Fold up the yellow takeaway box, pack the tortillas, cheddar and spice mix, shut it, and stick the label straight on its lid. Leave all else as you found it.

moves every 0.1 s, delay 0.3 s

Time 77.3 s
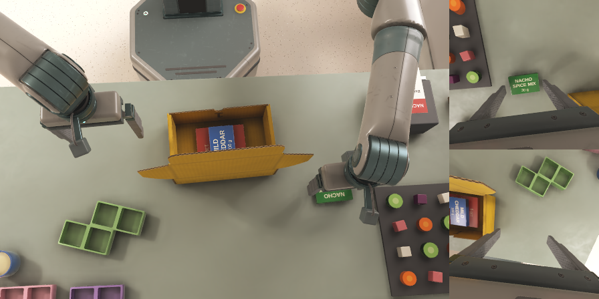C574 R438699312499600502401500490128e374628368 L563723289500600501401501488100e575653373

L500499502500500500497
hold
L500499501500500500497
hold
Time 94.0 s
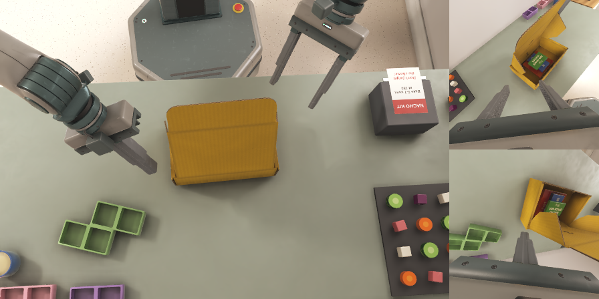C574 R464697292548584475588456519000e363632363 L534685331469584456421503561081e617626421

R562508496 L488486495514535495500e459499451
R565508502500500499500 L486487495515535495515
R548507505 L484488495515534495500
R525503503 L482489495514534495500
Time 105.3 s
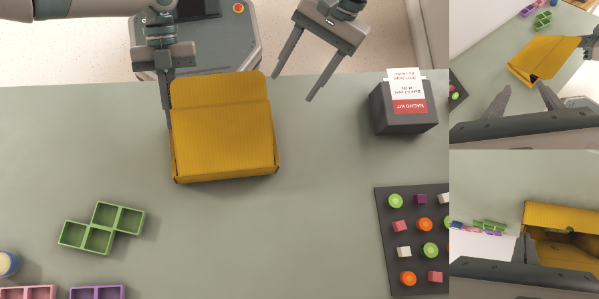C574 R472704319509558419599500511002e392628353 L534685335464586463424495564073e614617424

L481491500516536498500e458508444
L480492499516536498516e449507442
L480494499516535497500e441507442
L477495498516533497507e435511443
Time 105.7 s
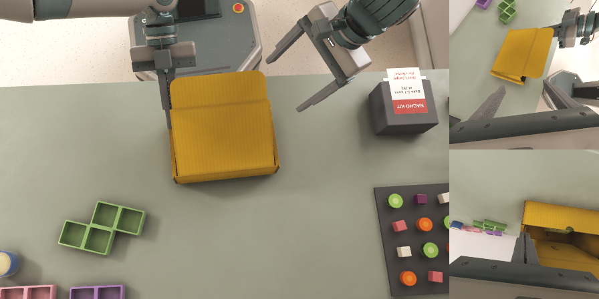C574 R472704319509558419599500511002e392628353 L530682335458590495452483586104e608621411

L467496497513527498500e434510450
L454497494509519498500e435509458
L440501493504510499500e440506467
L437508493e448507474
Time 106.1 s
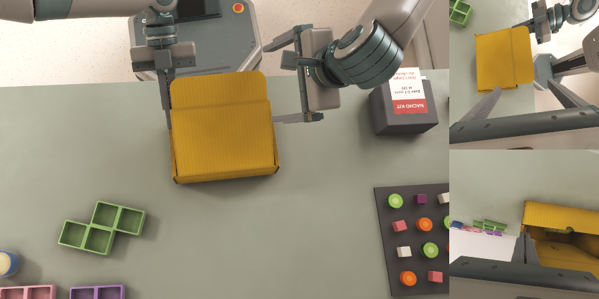C574 R472704319509558419599500511002e392628353 L520680334467588533494463593127e583624387

L454520494e465512480
L475526494
L492520497
R500500501500500500520
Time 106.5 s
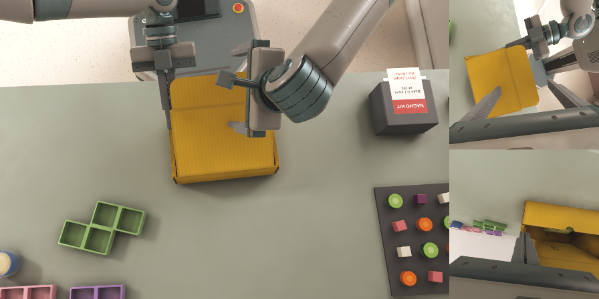C574 R472704319509558419599500511002e393628353 L502681331471587540503459591127e567625379

L500501501500500500500
R500499501
hold
R498495506
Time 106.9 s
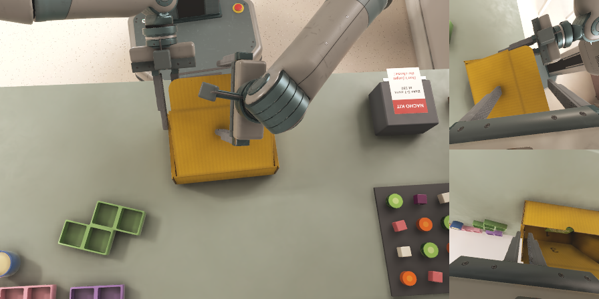C574 R472704319509558419599500511022e392628353 L498688330471587539502460591127e563629376

R489485521502501500500
R479477528504500499500e475481514
R469478515508498497500
R467486491513496494496
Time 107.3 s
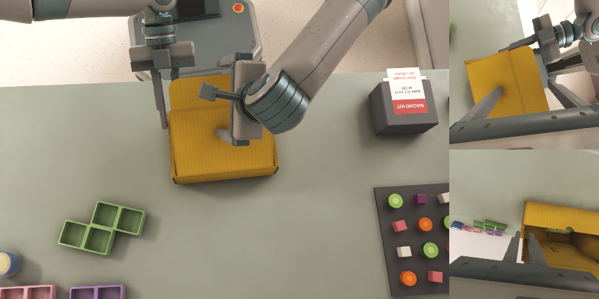C574 R471704320509558419599500511022e392628354 L498688330471587539502459591127e563629376

R476494466520493490500
R489496450525491486495e436518523
R499496443527489484500e457519515
R505494442527489482493e478527502
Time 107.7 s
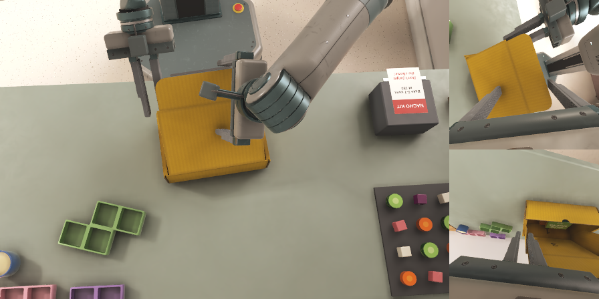C574 R462697323514567427599494513018e377624360 L498688330471587539502460591127e563629376

R510495445526490482500e497534489
R512498447525491483495
R518502453523491484495
R522507459523492485500
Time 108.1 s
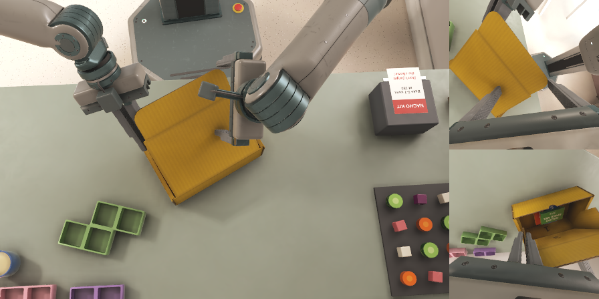C574 R462697302538583460592467520010e359633365 L498687329470588538502461592127e563629376

R532512468521493488500
R546514478515496493500
R560516490509499497500
R570517501
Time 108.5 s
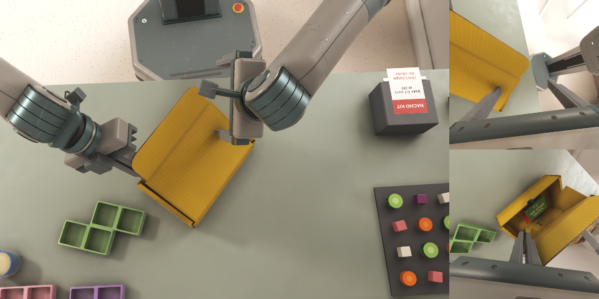C574 R467696288556581485582447520006e366643358 L498687329470588538502461592127e563629376

R565514508
R540506505
hold
hold
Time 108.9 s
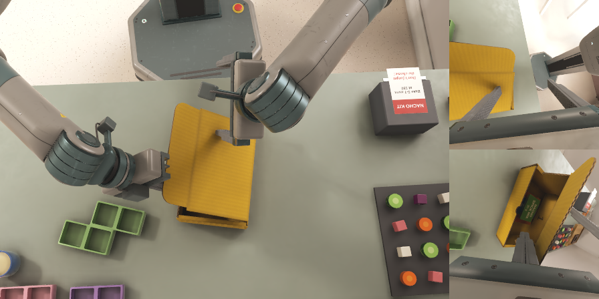C574 R487701284561579495578440517000e384651350 L498687329471588539501460592127e563629376

hold
hold
R500499501500500500500 L500499501500500500500
hold
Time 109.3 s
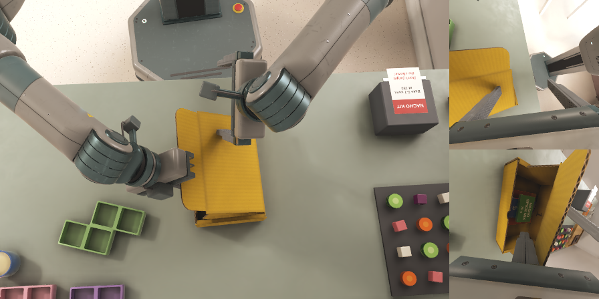C574 R494702285561579495579441516000e391651348 L499687330471588539501460592126e564629376

hold
hold
hold
R485498500
R470496498
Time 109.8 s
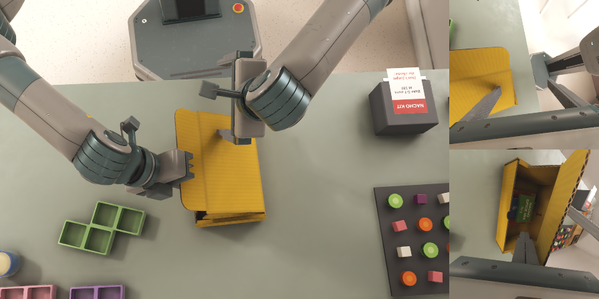C574 R494702285561579495579440516000e391651348 L499687330471588538501460592126e564628376

R459493497
R457489497 L499501501499500501500
R456478498 L499505503493496505500
R456465499500500502509 L499508504486493510500
R464453502498502509500 L499510505482490514500
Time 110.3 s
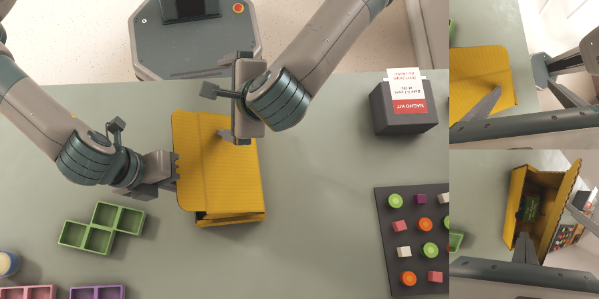C574 R485701284561579495579441516000e385651349 L498687330471588538501460592127e563628376

R476447505496504518509 L498510505480489516500
R489446507494505527500 L497511505480489516500e556510531
R499447508493507533532 L497511504480489516500e550510531
R509458508492508536500 L496510502480489515500e544513529
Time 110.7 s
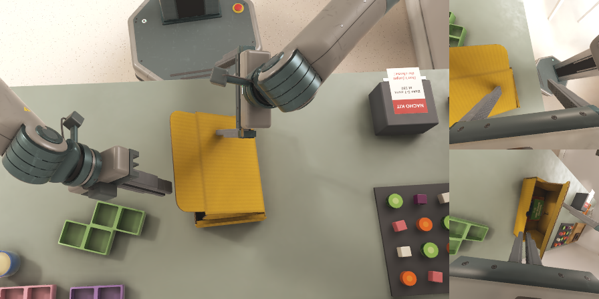C574 R469688283556582493582445516018e377641354 L497690330458589521497476597127e582629385

R518472509491508538540 L495510501480489515500e540516527
R527488509491508538500 L494510500481489515500e534515525
R532498509491508538540 L494509500482490515500
R532505509491508538537 L495506501488493510500
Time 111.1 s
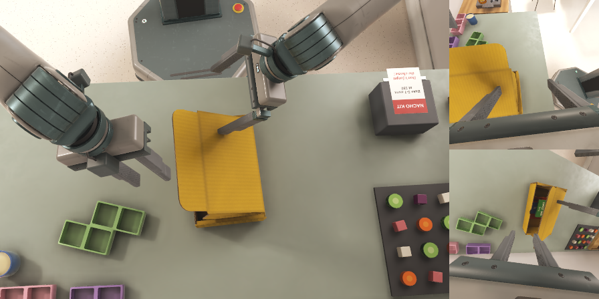C574 R468673285526595484596476512049e391623356 L496694331443582495487497599127e596631394

R529508509492508536511 L497503502
R523518507494506526500
R516528506496503514500
R507537503
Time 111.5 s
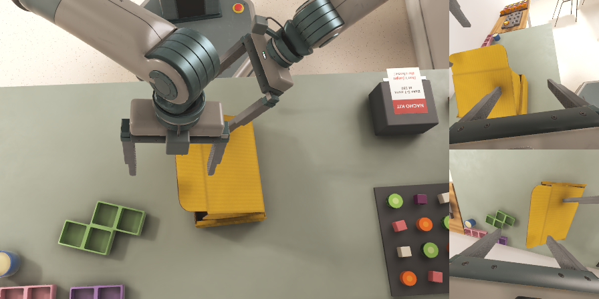C574 R478671288479594474597523503124e425614359 L495697331432567470473516595127e606635402

R501539502499500502500 L500498501501501500490
R499528501 L516490502
R500514501 L536483501500500500460
L552488499500500500460e529520528
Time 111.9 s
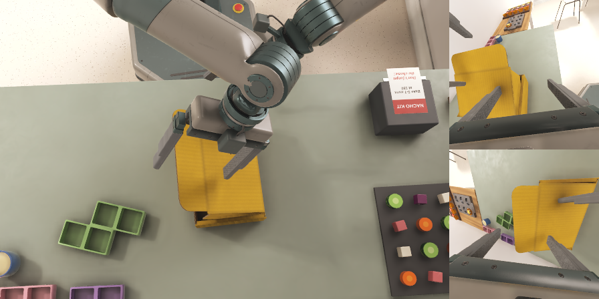C574 R485681290456585471589545496128e445622360 L495697331432566468472517595127e607634402

L557501495500500500460e526524525
L553515485501501497460
L546521474502501494461
L533523461503502488500
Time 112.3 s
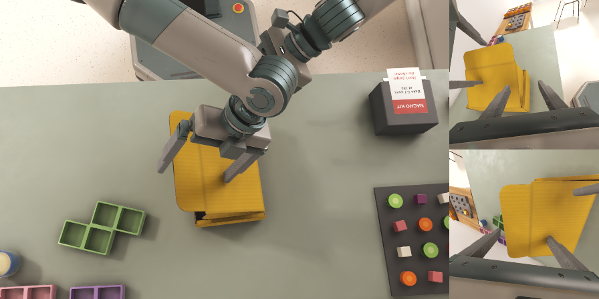C574 R485687290455584471589546496128e446623359 L508694331432566469473516595062e616641411

L522523451504502484491e468496460
L514523445505502481500e454489449
L511522446505502481500e450492449
L507514463503501487500e463496464
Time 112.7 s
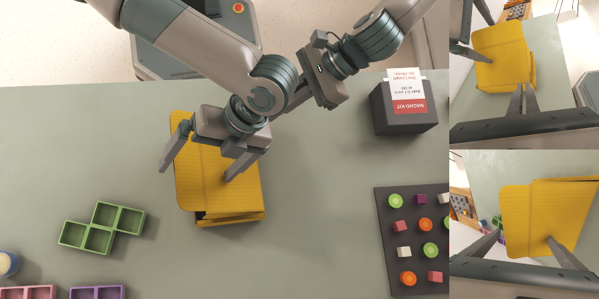C574 R486687290455585471589545496128e445623359 L524701320437572472476516596000e613645406

L503506482501500493500
L501500496
R499499502499500500500
hold
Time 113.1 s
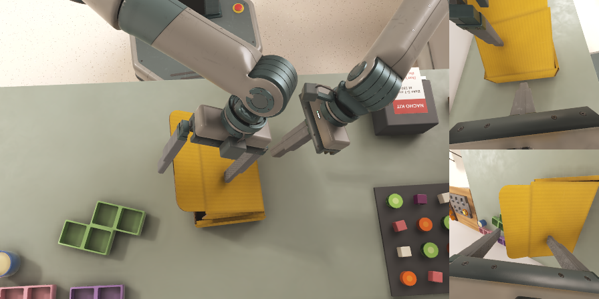C574 R485687290456585471589545496128e445623359 L528708304450584478482514597000e602643394

hold
hold
hold
hold
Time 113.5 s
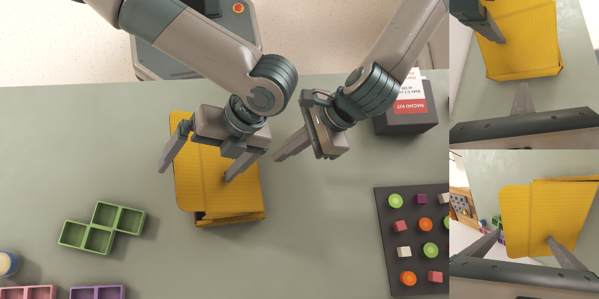C574 R485687290456585470589545496128e445623359 L528708303452585478482515597000e600642393

R497499501 L498499500
R496499500 L497500499
R496499500
R496499500
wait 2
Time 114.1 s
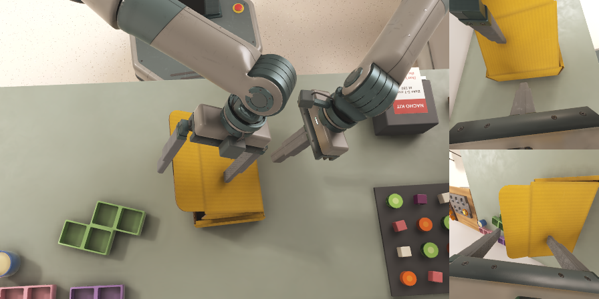C574 R485687290456585470589545496128e445623359 L528709303452585478481515597000e600642393

hold
hold
R497503501499501506500
R495507501499502511496
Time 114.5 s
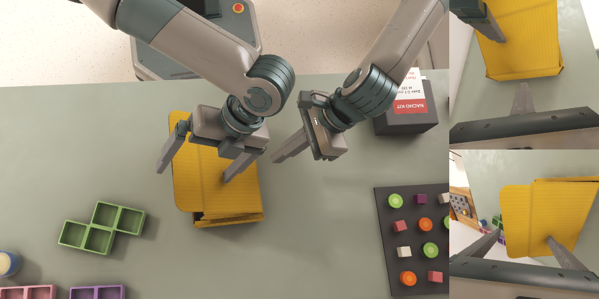C574 R485687290456585471589545496128e444623359 L528709303452585478481515597000e600642393

R495517502499501507500
R495526502501499497486e489506495
R494533503502495484500e456498487
R493534505503493476494
R496527506504492474500
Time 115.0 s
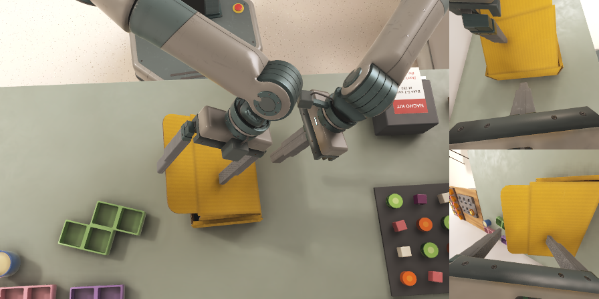C574 R484689290449581471585552494123e449626359 L528709303452585478481515597000e600642393

R498520506504493476495
R499515505503493478500
R499513505503493478494
R499513505503492476500
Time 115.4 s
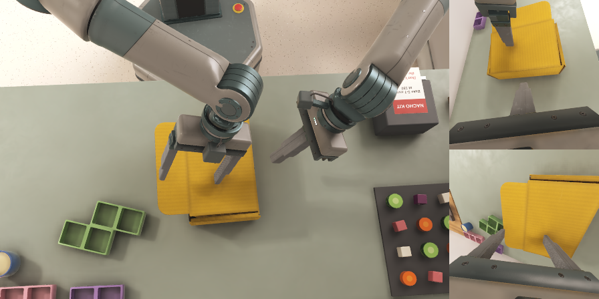C574 R482700291471591470595530501105e429624354 L527709303452585478481515597000e600642393

R499513505504492473500
R499512504504492472500
R501511504504492473500
R503511504504493474500
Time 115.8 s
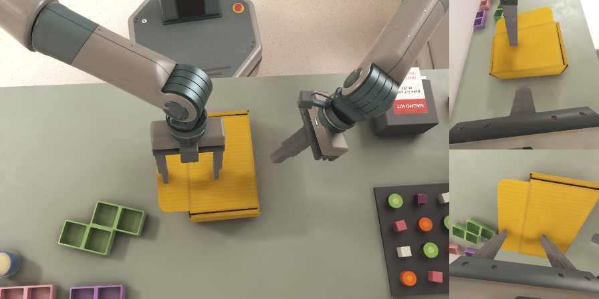C574 R482706292505596472599498512094e401630351 L528709303452585478481515597000e600642393

R505512503503493476495
R503509502502495483500
R501507501501498494500
R497502500500503511500
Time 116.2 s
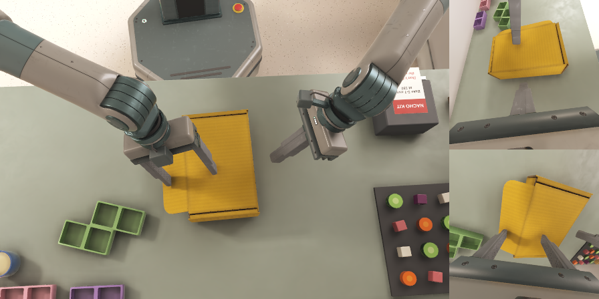C574 R482709293535591477593470520094e386639352 L527709303452585478481515597000e600642393

R492498498499508525514e546464496
R487495497498508526500e543463499
R484491497497506519521
R487486498498504513500
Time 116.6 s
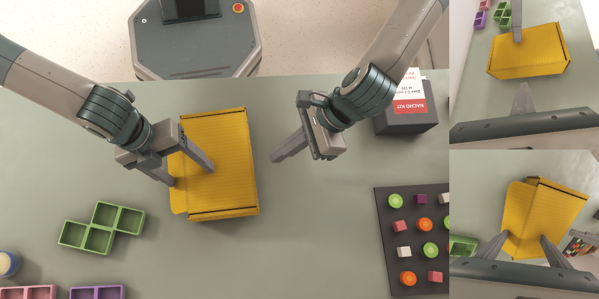C574 R482710293540589479591465521090e385640351 L527709303452585478481515597000e600642393

R492479498498504512504
R501471497498505517500
R507466498497506522500
R513463498497508526500
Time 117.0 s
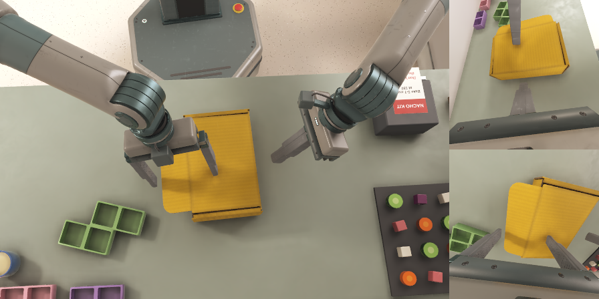C574 R478708292518595474598486515124e392632352 L528709303452585478481515597000e600642393

R514464499497508526500
R511474501497506518500
hold
hold
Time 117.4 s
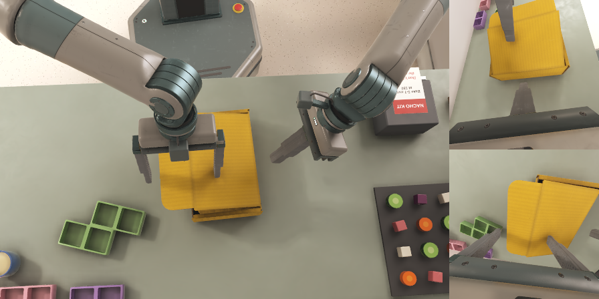C574 R479697291493596472599510508128e411623354 L527709303452585478481515597000e600642393

hold
hold
hold
R500499501
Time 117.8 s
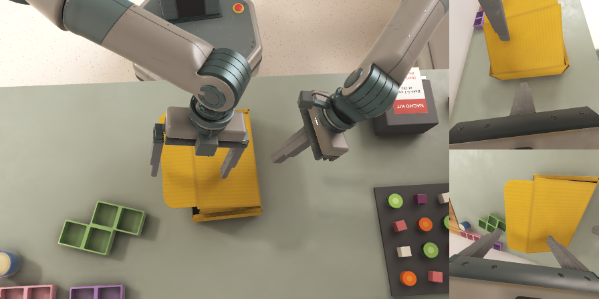C574 R482691291476592470597526503128e425620356 L528709303452585478481515597000e600642393

hold
R499499501
R500499501
hold
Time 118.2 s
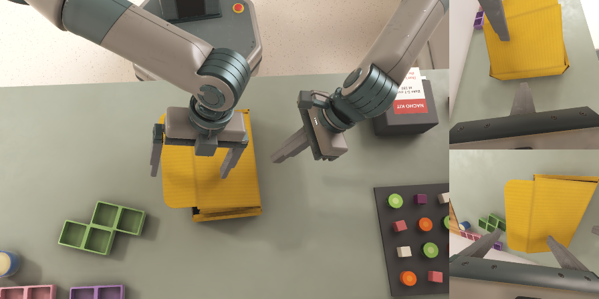C574 R482691291476592470597526503128e425620356 L528709303452585478481515597000e600642393

hold
hold
hold
R499510508501498494500 L491516501
R500518515502497489500 L483533502
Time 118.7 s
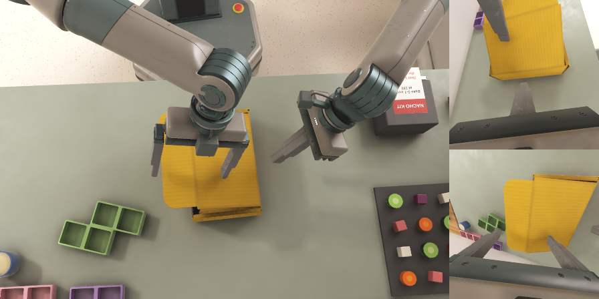C574 R483691291476592470597526503128e426620356 L528709303452585478481515597000e600642393

R503519515501497489500 L477537502
R507512509 L477526500e487509487
R511506505501498495500 L484512500e489504490
R512505505501498493500 L493505501
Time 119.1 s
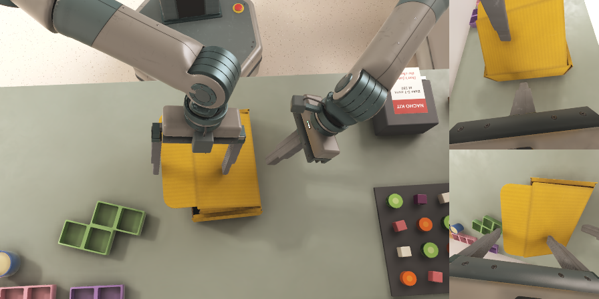C574 R483695294484594471598518505128e421620355 L524716303452585478481515597000e599645391

R514509505502497489500
R515513506502496487500
R516515506502495486500
R517515506502495486493
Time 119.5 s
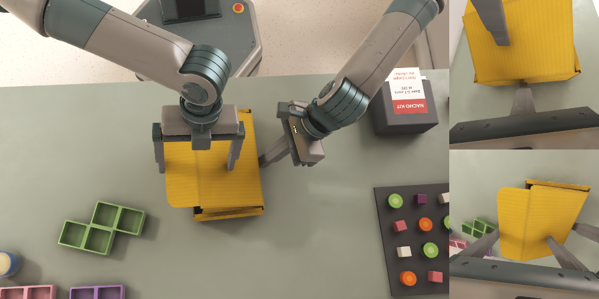C574 R486697295493595471599510507128e416622354 L521721303453585478481515597000e597647389

R517512505502495485500e482517494
R516509505502495486480
R514507505502495488500
R509510504502496493490
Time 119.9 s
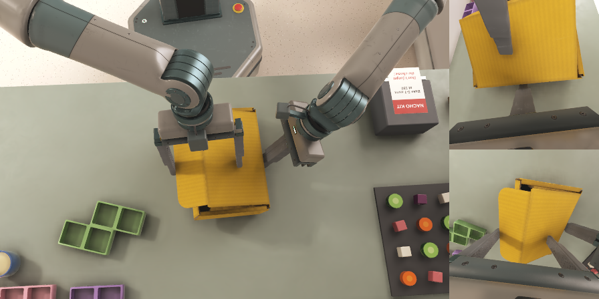C574 R491701297511595472599492512122e409626352 L520722303453586478481515597000e597647389

R507509502501499502490
R503511502499501511490
R501513501499503516490
R497518500499504518490
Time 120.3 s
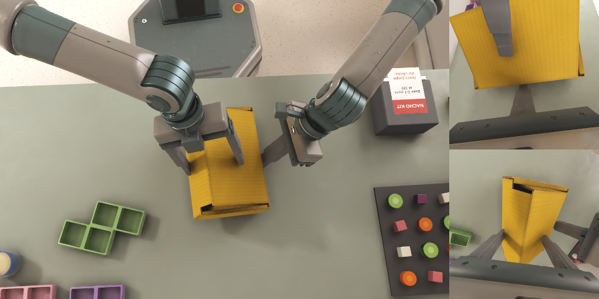C574 R495702297526593475596477515101e401630351 L520722303453585478481515597000e596647388

R493522499500505517500
R490524498500505516492
R486526497499506518500
R484526496499507522510
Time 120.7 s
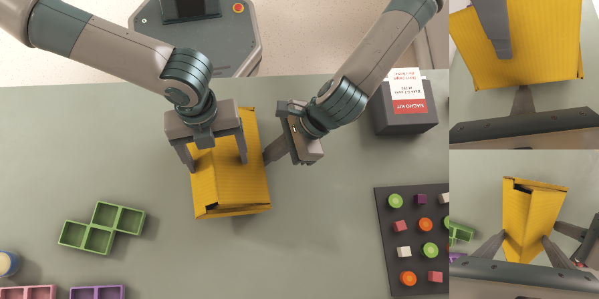C574 R497700298517595473598487515098e408628352 L520721303453585478481515597000e596647389

R482527495498507525500 L497498499
R486520497498506522500
R485522496498506520500
R486524495498505519500
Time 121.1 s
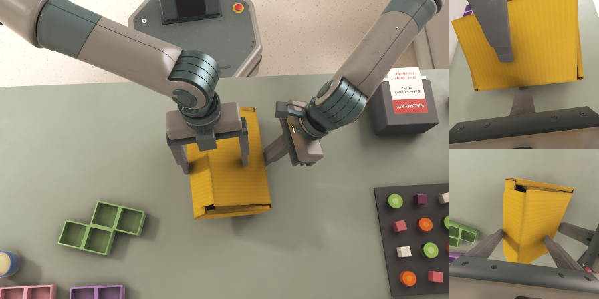C574 R496701297509596473599494512113e413627352 L520722303453585478481515597000e596647388

R496512498498503513503
hold
hold
R499503500500501504497 L500498503500500500500
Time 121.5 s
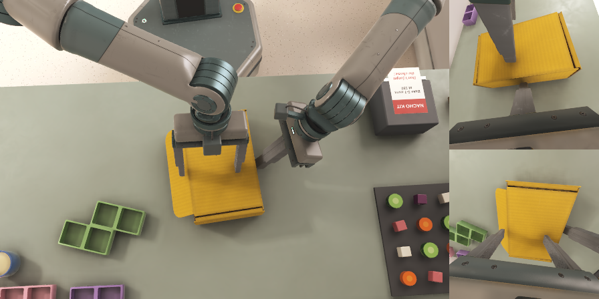C574 R492706296495596472599508508110e419627352 L519722302453585478481515597000e596647388

R499489497500500503500 L509495513500500498500
R498474490500500501468 L518490526500499495500
R496472475499500496500 L515486541499499492500
R496481463499499491467 L504486552499499489500e512464523
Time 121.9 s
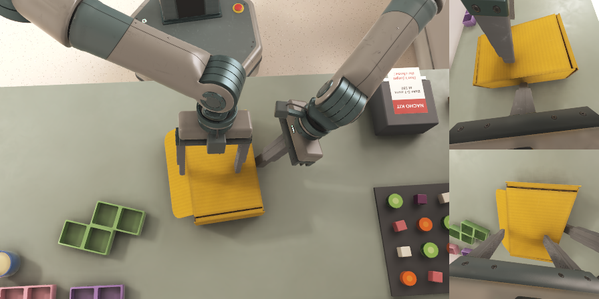C574 R492705296491595471599511507107e423626353 L520721304453585478482515597000e597646389

R493494452499498488500 L496488557499500488500e505460520
R494500447500498487468 L491490557499500487500e499459517
R494502446499499487500 L484495554499500487500e487461507
R496506449499499487485 L474500547500499487500
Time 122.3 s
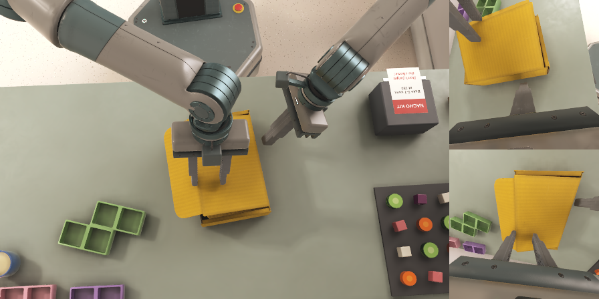C574 R492698286497596471600505507045e422626353 L524717318462589476482518597000e603638396

R495517458498499489500 L461504529500499489500
R494531468498499491500 L455506511500499491500
R496543482 L465505501
R498546493 Le479496487
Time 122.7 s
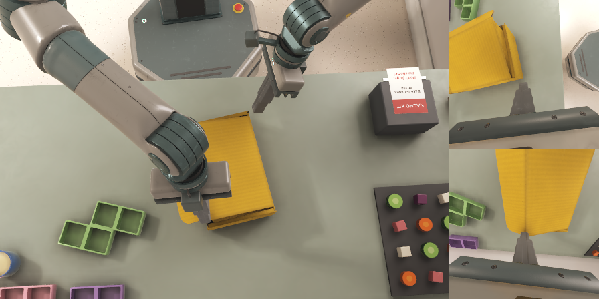C574 R490699268513595472599489509000e422636349 L517715336476593474484523596000e600623401

R500532500
R501515503 L500499502500501500500
R500504503500500500500
hold
